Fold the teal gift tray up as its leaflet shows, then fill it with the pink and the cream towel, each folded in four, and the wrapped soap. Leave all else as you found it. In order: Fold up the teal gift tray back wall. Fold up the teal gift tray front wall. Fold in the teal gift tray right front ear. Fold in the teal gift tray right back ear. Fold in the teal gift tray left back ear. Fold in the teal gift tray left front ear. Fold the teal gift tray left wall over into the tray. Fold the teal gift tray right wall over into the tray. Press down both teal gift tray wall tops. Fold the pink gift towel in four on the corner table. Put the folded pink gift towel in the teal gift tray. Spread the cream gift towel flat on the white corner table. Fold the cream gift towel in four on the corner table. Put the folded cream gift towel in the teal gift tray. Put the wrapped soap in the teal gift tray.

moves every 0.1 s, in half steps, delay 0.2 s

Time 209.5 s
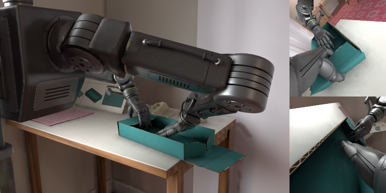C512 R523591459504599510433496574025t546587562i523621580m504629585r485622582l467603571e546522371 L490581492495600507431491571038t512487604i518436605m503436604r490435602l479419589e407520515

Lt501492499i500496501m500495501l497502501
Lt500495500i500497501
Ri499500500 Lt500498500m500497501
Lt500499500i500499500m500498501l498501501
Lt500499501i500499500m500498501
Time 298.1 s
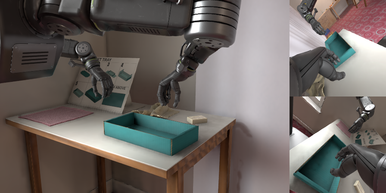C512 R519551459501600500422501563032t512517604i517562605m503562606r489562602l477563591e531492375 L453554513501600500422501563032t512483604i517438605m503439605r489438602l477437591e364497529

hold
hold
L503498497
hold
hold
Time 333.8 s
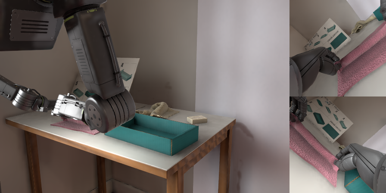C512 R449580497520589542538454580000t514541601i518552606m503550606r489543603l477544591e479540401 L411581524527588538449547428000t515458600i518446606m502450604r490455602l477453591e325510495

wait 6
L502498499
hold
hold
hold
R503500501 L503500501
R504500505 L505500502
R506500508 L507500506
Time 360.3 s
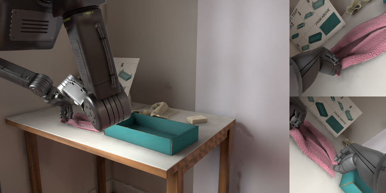C512 R449576497510598519545478586010t512528605i518550606m503552606r490551602l477553592e476540404 L413584523503600504455505411000t515460601i518448606m504450605r490456603l477454592e333507503

R502542499
R502532499t500493501i500505501m500503501r500503500l500502500
R503520501496500502500
R502510505493500503500l500502500
R506506508489500505500t500492501i500504500m500503500r500503500l500504500
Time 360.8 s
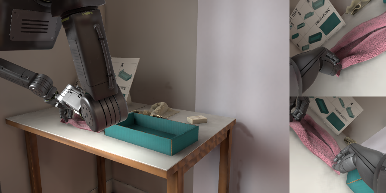C512 R450583497511597521547476585006t513531604i518549605m503550605r490550602l477552592e475541404 L413584523503600504455505411000t515460601i518448606m504450605r490456603l477454592e333507503

R507506510487500506500t501491502i500503500m500503500l500503500
R509506509489500505500t501488502i500505500m500507500r500505500l500505500
R509506509489500505500i500502500m500505500r500503500l500502500
R508508508491500504500t502485501i500505500m500508500r500506500l500505500 L499500498
R508508508493500505500t502487501i500503500m500505500r500502500l500503500
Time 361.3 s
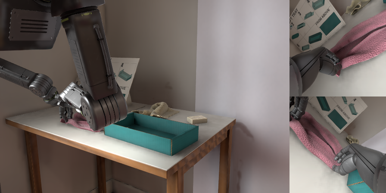C512 R450584499508599515547483587016t512526604i518555605m503555605r490555602l477557592e474540406 L413584523503600504455505411000t515460601i518448606m504450605r490456603l477454592e333507503

R508508508495500502500t502483501i500507500m500510500r500506500l500506500
R507508506495500502500i500504500m500506500r500503500l500503500
R505508507495500502500t503481500i500506500m500506500r500506500l500506500
R504508505i500504500m500501500l500504500
R504508505496500502500t503480499i500506500m500502500r500506500l500506500
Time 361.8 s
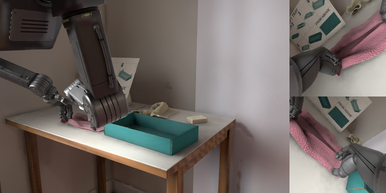C512 R451584501505599510548489587033t512518604i518561605m503565605r490562602l477563592e475540409 L413584523503600504455505411000t515460601i518448606m504450605r490456603l477454592e333507503

R503508503t503483499
hold
Rt500502501i500495499m500498500r500496500l500496500
Rt500523499i500487498m500494499r500493500l500493500
Rt502540493i499480496m500490498
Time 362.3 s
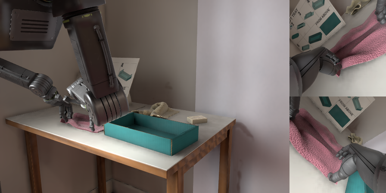C512 R452584502503600507548492588052t514503603i518568605m503568605r490569602l477571592e475539411 L413584523503600504455505411000t515460601i518448606m504450605r490456603l477454592e333507503

R504508498t503545487i499480495m500489498r500496500l500496500
Rt503526490i500486496m500489498r500493500l500493500
Rt500506498i500492499m500491499r500489500l500489500
Rt499497502i500495501m500495501r500490500l500490500 Lt505467475
Rt499495503i500496501r500492500l500492500
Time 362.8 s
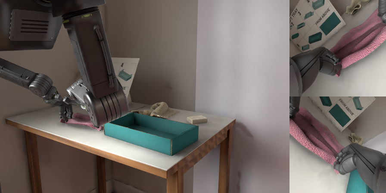C512 R452585502504600507548492588004t515537599i517551602m503557603r490560602l477561592e475540411 L413584523502600504455505411000t515460601i518448606m504450605r490456603l477454592e333507503

Rt499495502i500497500m500497500r500494500l500495500 Ll500501500
Rt499496502m500496500l500496500
Rt499496502i500498500r500497500
Rt499495502i500499500m500498500
Rr500498500l500498500
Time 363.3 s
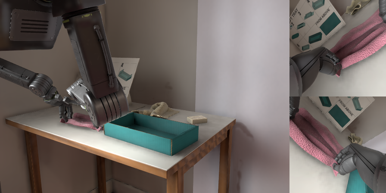C512 R452584502504600508548491588006t514532602i517548604m503552604r489547603l477548592e475539411 L413584523502600504455505411000t515460601i518448606m504449606r490456603l477455592e333507503

Rt499495501m500498500r500498499
hold
Rt499495501
hold
Rt499495502i500500501
hold
Ri500502500m501500500r500503501l499502500
R500508496t499499501r500507500l500507500
Rt500502500i500497499m500499500r500501500l500501500
Rt500510497i500492498m500496499r500497500l500497500
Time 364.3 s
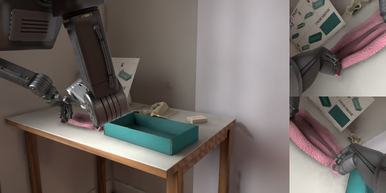C512 R452584502504600508548491588008t514529603i517548605m503551605r489545602l477547592e475539411 L413584523502600504455505411000t515460601i518448606m504449606r490456603l477455592e333507503

Rt501517493i500488496m500494498
Rt502517493i500489496m500494498r500497500
Rt503526486i499484492m500491496
R501506497t503527485i498483492m500491496r500498500l500499499
Rt505534477i498478488m501489495
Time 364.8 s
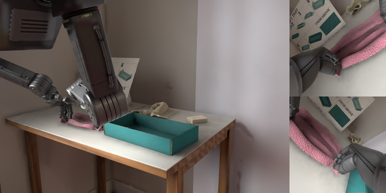C512 R452584502504600508548491588003t514532602i518546604m503550605r489545602l477546592e475540411 L413584523503600504455505411000t515460601i518448606m504449606r490456603l477455592e333507503

Rt505535476i498477488m501490495r500498500l500498500
Rt505536475i497476487m501490496
Rt505537474i498475486r500498500l500498500
Ri498474486m500489495r500498500l500498500
Rt506537473r500498500
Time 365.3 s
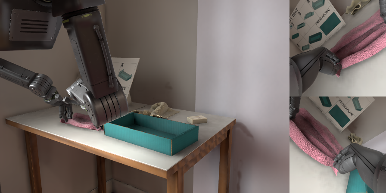C512 R452584502504600508548491588000t514534602i518546605m504546603r489543603l477544592e475540411 L413584523503600504455505411000t515460601i518448606m504449606r490456603l477455592e333507503

Rt506538473i498473486m501489495r500498499l500498500
Ri498472485r500498499
Ri497471485m503491496r500498500l500498500
Rt506539471i497471484m503490495r500498500
hold
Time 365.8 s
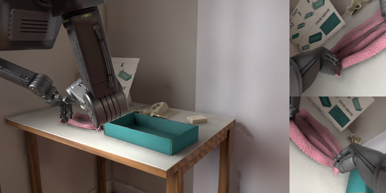C512 R452584502504600508548491588000t514535603i518546606m501542603r489540602l477541592e475540411 L413584523503600504455505411000t515460601i518448606m504449606r490456603l477455592e333507503

Rt506540471i496471483m501489494
hold
Ri496470483
hold
hold
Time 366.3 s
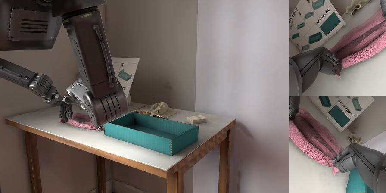C512 R452584502504600508548491587000t514535603i518545606m502541603r489538602l477540592e475540411 L413584523503600504455505411000t515460601i518448606m504449606r490456603l477455592e333507503

R503496497t506540470m503490494
R503486497498500501500t506540472e508498503
R500478496t504532481i497477488m502493496r500502500l500502500e509498505
R500474496498500501500t500514494i498489495m501499499r500506500l500504500
R498476495498500501500t499493501i499504499m501508501r500513501l499512501
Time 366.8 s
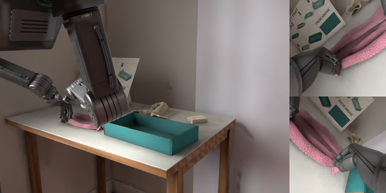C512 R452583502504600507548492587000t514536603i519546607m502541604r489538602l477540592e475540411 L413584523503600504455505411000t515460601i518448606m504449606r490456603l477455592e333507503

R498480495t499496501i499499498m501504501r500506500l499505500
R498484496496500502500t499489502i500503498m502509502r500507500l500507500
R500486496i500502499m502505501r500502500l501503499
R500488496t499491500i500508500m501508500r500508500l500507500
R500492496498500501500t500498500i500502501m500502500r500503500l500504500
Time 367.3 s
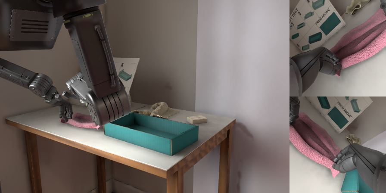C512 R452579501503600506548493588008t513529605i518549605m503550605r489549602l476550592e476539411 L413584523502600504455505411000t515460601i518448606m504449606r490456603l477455592e333507503

R500494496496500502500t500495500i500506501m499506500r500507500l500508500
Rt500498500i500502500m500502500r500503500l500504500
R501496497t500493500i500507500m500507500r500507500l500508500
R501496497498500501500t500499500i500501500m500501500r500501500l500501500
Rt500494500i500506500m500505500r500505500l500505500
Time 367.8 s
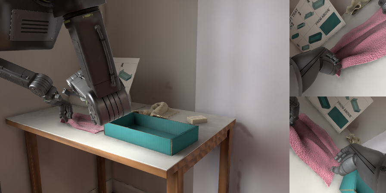C512 R452578501502600504548496588021t512522605i518556605m504557605r489557602l477559592e476539411 L413584523502600504455505411000t515460601i518448606m504449606r490456603l477455592e333507503

Rt500493500i500507500m500507500r500507500l500506500
hold
hold
Rm500501500
hold
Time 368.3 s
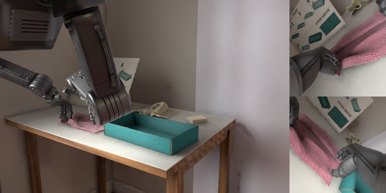C512 R452577501502600503548496588039t512514605i518565606m504565606r489566602l477567592e476539412 L413584523502600504455505411000t515460601i518448606m504449606r490456603l477455592e333507503

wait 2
R498502496
R496504495
R494510492
R491512491m500499500r500499500
R493516490
R493518490
R494520492
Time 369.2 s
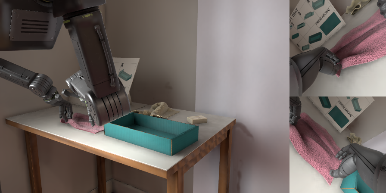C512 R451578500502600503548496588040t512513605i518566606m504566606r489566602l477567592e476539411 L413584523502600504455505411000t515460601i518448606m504449606r490456603l477455592e333507503

R497520493
R498520496
R498520496
R499518498
R501514497
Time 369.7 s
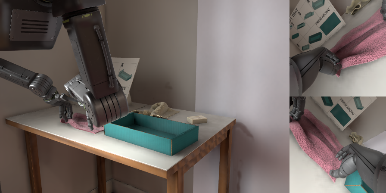C512 R450582499502600503548496588040t512513605i518566606m504565605r489565602l477567592e475540410 L413584523502600504455505411000t515460601i518448606m504449606r490456603l477455592e333507503

R501510497t501500500
Rt501502500i500497500m500498500r500498500l500499500
Rt502511499i500494499m500497499r500494500l500494500
R501510497500500500500t502522496i500488498m500494499
Rt503530492i500485497m500492498r500495500l500495500
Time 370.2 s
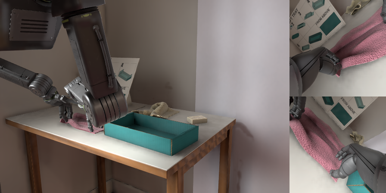C512 R450584499502600503548497588039t512513604i518565606m503565605r489565602l477567592e474540410 L413584523503600504455505411000t515460601i518448606m504449606r490456603l477455592e333507503

Rt503522493i500488497m500492498r500495500l500495500
Rt501507498i500493499m500494500r500494500l500493500
Rt500498502i500496500m500497501
Rt499494503i500499501m500499501r500499500l500499500
Rt499488504i500503501m500502501r500503500l500504500
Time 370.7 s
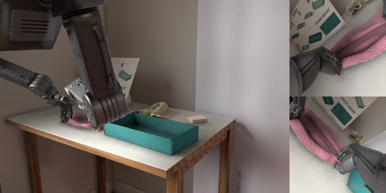C512 R450584499502600503548496588005t514538599i518553603m504556603r489557602l477559592e474540410 L413584523502600504455505411000t515460601i518448606m504449606r490456603l477455592e333507503

Rt499484504i500506501m500504501r500505500l500506500
Rt499486503i500506501m500504501
Rt499487502i500507501m500505501
Rt499487502i500506501
Rt499487502i500505501m500504502
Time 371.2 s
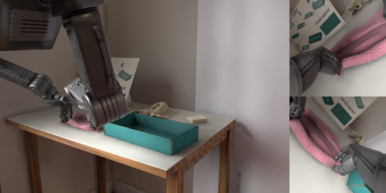C512 R450584499502600504548496588015t513528603i518555604m504556604r489558602l477560592e474540410 L413584523502600504455505411000t515460601i518448606m504449606r490456603l477455592e333507503

Rt500494501i500501501m500500501r500499500l500498500
Rt501504500i500497500m500499500r500495500l500495500
Rt501514497i500492498m500497499
Rt502521493i500488497m500495498
R501508497t503522491i500488496m500494498r500498500l500498500
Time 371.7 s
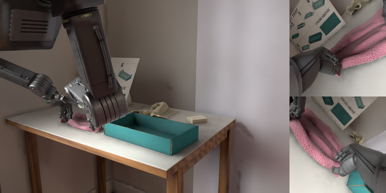C512 R450584499502600503548496588023t512523604i517558605m504559605r489556602l477558592e474540410 L413584523503600504455505411000t515460601i518448606m504449606r490456603l477455592e333507503

Rt502517492i500489497m500493499r500498500l500498500
Rt502516492i499488496m500493499l500498500
Rt503521488i499484494m500492498r500498500l500498500
Rt504525484i499481492m500490496r500497500l500497500
hold
Rt505526482i500479491m501489496l500498500
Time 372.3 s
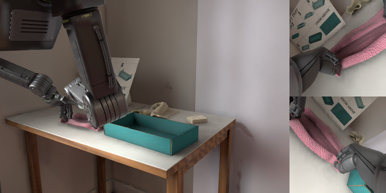C512 R450584499502600504548496588002t514539600i517553604m503554604r489552602l477554592e474540410 L413584523502600504455505411000t515460601i518448606m504449606r490456603l477455592e333507503

Rt506528480i501477491m501489496r500499500l500498500
Rt505529479i500477490m501488496
Rt505529478i498476489r500498500
Rt505530478m501487495l500498500
Rt505530477
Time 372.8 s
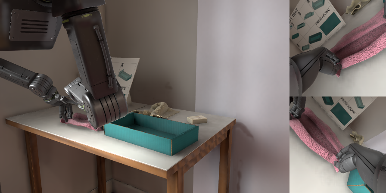C512 R450584499502600504548496588000t514540600i518552604m503553604r489549602l477551592e474540410 L413584523502600504455505411000t515460601i518448606m504449606r490456603l477455592e333507503

Ri499475489r500499500
Rt505531477
Rr500499500
Ri499475488m500486494r500498500l500499500
hold
Rm501486494
Rt506532476i499474488
hold
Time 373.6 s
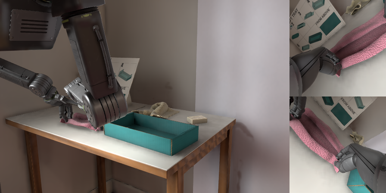C512 R449584499502600504548496588000t514540601i517552605m502552605r489546602l477548592e474540410 L413584523503600504455505411000t515460601i518448606m504449606r490456603l477455592e333507503

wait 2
R501504497l500499500 L502498499
R501500497500498500500 L503494501
R502492499504496498500m501486494 L503486503
R503484501507494497500i498474487 L504476505
R505470502511492495500 L507464506
R506460504513490494500t505533475r500499500 L508456508
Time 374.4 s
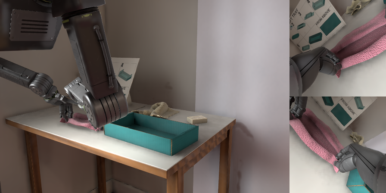C512 R450584499502600505547495588000t514539601i518552605m503552605r489546602l477547592e475540409 L413583524502600504455505411000t515460601i518448606m504449606r490456603l477455592e333507503

R509452505516488493500e526494495 L510448509
R510448507516488493500e530492498 L511444510502502499500
R512444508515490494500i498473487 L512442512
R511442510513490494500m502485493 L514442511502502499500
R514442511511490495500 L514442511502504499500
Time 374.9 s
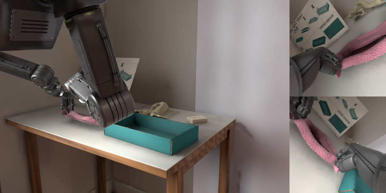C512 R451575501506599514540484590000t515540601i518552605m502552605r489545602l477547592e479539408 L415574526503600505455505411000t515460601i518448606m504449606r490456603l477455592e332504505

R514440511512490497500m501485493l500499500 L514442511
R514440511512490497500 L512442512504504498500
R516440511512490497500r500499500 L514442511504504498500
R516438511509490496500 L511442510504504498500
R513438510509492496500e527488512 L510440509i498529486
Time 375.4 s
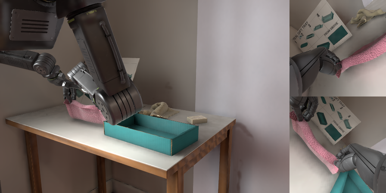C512 R454564504508597523533476591000t514540601i518552606m504552606r489545602l477546592e483538408 L417562529503600506453507412000t515460601i518448606m504449606r490456603l477455592e331500507

R511438506507492497500 L510440507502502499500
R509438505507494497500 L508440503t505467474r500501500
R507438501 L507440501m500516492e502474514
R507438501 L507440501i497529485
R505438502 L505440502l500501500
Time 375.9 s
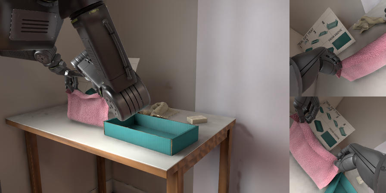C512 R456553506508596528528471591000t514540601i518552606m503552606r489544602l477546592e488536411 L419552531504600507451508413000t516460601i519448606m504450606r490457603l477455592e331496509

R503436503e466510513 L505440502t504466474m503511494r500501500
R503436501e413528497 L504440500
R502442499e369538486 L504444498i497530485
R503450497500500500500e360532485 L503450497
R505460496e374520492 L501460497
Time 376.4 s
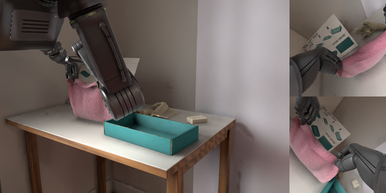C512 R457540507508595529527469591000t514541601i518552606m503552606r489544602l477546592e485536414 L420540531504600507451508413000t518459601i519448606m506454605r490458603l476456592e331491512

R505472498e407510497 L501470497
R505482498e436504500 L502480499
L503486497
hold
L501496497
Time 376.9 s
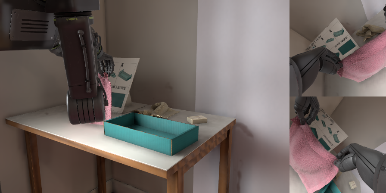C512 R458532507508595529527470591000t514541601i518552606m503552606r489544602l477546592e462541412 L420532531504600507451508413000t519459601i519448606m507454605r490458603l477456592e331488513

hold
hold
hold
hold
hold
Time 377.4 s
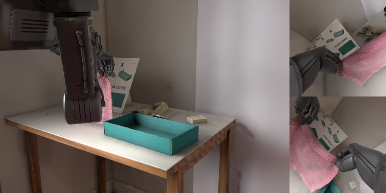C512 R458532507508595529527469591000t514541601i518552606m503552606r489544602l477546592e460541412 L421532531504600507451508413000t519459601i519448606m507454605r490458603l477456592e331488513

hold
hold
hold
hold
hold
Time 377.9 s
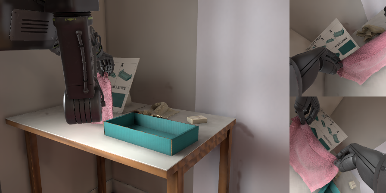C512 R458532507508595529527469591000t514541601i518552606m503552606r489544602l477546592e460541412 L420532531504600507451508413000t519459601i519448606m507454605r490458603l477456592e331488513

hold
hold
hold
hold
hold
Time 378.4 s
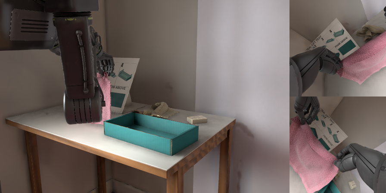C512 R458532507508595529527469591000t514541601i518552606m503552606r489544602l477546592e460541412 L420532531504600507451508413000t519459601i519448606m507454605r490458603l477456592e331488513

hold
hold
hold
hold
hold
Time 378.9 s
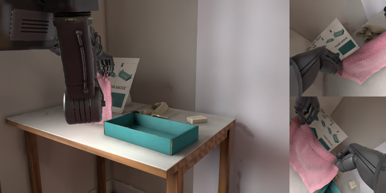C512 R458532507508595529527469591000t514541601i518552606m503552606r489544602l477546592e460541412 L420532531504600507451508413000t519459601i519448606m507454605r490458603l477456592e331488513

hold
R501500497 L501502497
R502504499e516500502 L503504501
R504514505e525500502 L504512505
R506522508e531500501 L506518508
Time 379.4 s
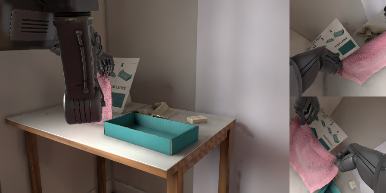C512 R458532507508595529527469591000t514541601i518552606m503552606r489544602l477546592e460541412 L421532531504600507451508413000t519459601i519448606m507454605r490458603l477456592e331488513

R509532516e526500499 L508526514
R511540519e519500498 L511532519
R512546523e513498499 L512538523
R514550527 L513542525
R515550528 L514544527
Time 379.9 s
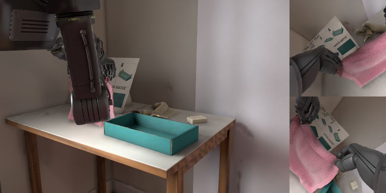C512 R459538510509595529527470591000t514541601i518552606m503552606r489544602l477546592e465541412 L422537534504600507451508413000t519459601i519448606m507454605r490458603l477456592e332490513

R516552532 L514544527
R518552531e525496511 L515544528
R518550531e538492516 L515542528
R517548529e548488520 L514544527
R517546529498502501500e548486525 L514544527
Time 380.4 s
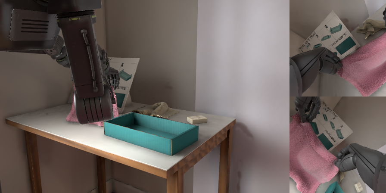C512 R462548516509595529527470591000t514541601i518552606m503552606r489544602l477546592e467540413 L425546540504600507451508413000t519459601i519448606m507454605r490458603l477456592e335494513

R517542528493506503500e530486533 L514544527500502500500
R515538528487510506500e511486539 L516544530
R515534528484514507500 L516542532498504501500
R515532528484514507500 L516544532
R514532527484514507500 L516544530498504501500
